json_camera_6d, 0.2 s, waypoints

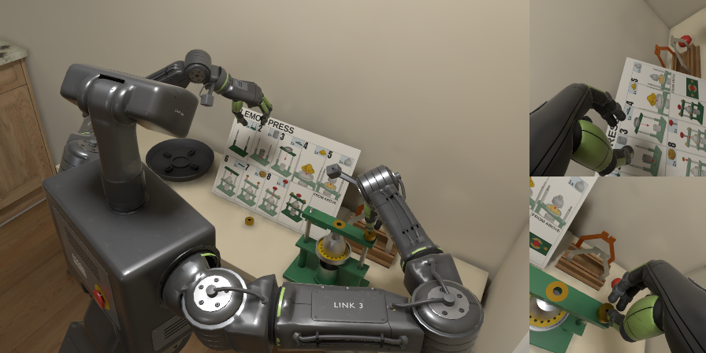R 251 116 1040, -6 79 61, 59 -47 66, 5, tips 15 40 122, 23 62 125, 6 58 124, -10 41 60, -21 40 54. L -31 -154 1232, 16 62 77, -99 14 9, 34, tips 14 -22 124, 24 -71 125, 6 -71 125, -10 -40 66, -21 -39 60. Base. Camera 977, 7 -78 -62
{"right": {"position": [0.251, 0.116, 1.040], "rotation": [-0.806, -0.403, 0.433, 0.588, -0.468, 0.660], "gripper": 0.005, "thumb": [0.015, 0.040, 0.122], "index": [0.023, 0.062, 0.125], "middle": [0.006, 0.058, 0.124], "ring": [-0.010, 0.041, 0.060], "little": [-0.021, 0.040, 0.054]}, "left": {"position": [-0.031, -0.154, 1.232], "rotation": [0.059, 0.774, -0.630, -0.986, 0.144, 0.085], "gripper": 0.034, "thumb": [0.014, -0.022, 0.124], "index": [0.024, -0.071, 0.125], "middle": [0.006, -0.071, 0.125], "ring": [-0.010, -0.040, 0.066], "little": [-0.021, -0.039, 0.060]}, "base": [0.000, 0.000, 0.000]}

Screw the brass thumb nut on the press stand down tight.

{"right": {"position": [0.251, 0.117, 1.040], "rotation": [-0.810, -0.402, 0.427, 0.582, -0.468, 0.665], "gripper": 0.018, "thumb": [0.015, 0.030, 0.125], "index": [0.024, 0.063, 0.126], "middle": [0.006, 0.064, 0.126], "ring": [-0.010, 0.040, 0.065], "little": [-0.022, 0.039, 0.059]}, "left": {"position": [-0.030, -0.154, 1.232], "rotation": [0.058, 0.774, -0.630, -0.986, 0.143, 0.085], "gripper": 0.035, "thumb": [0.015, -0.021, 0.124], "index": [0.024, -0.072, 0.125], "middle": [0.006, -0.071, 0.125], "ring": [-0.010, -0.040, 0.066], "little": [-0.022, -0.040, 0.058]}, "base": [0.000, 0.000, -0.001]}
